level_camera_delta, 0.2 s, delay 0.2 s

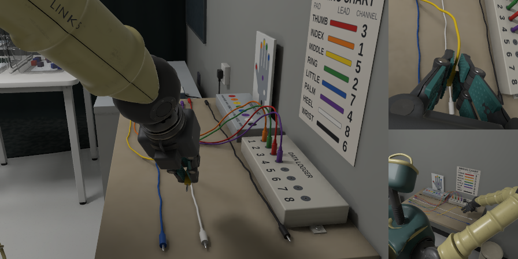R -12 313 587, 21 78 59, 97 -11 -20, 10. Base. Camera 1219, 0 38 92, 100 0 0

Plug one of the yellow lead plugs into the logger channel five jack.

R563494536530520490490 B500500500
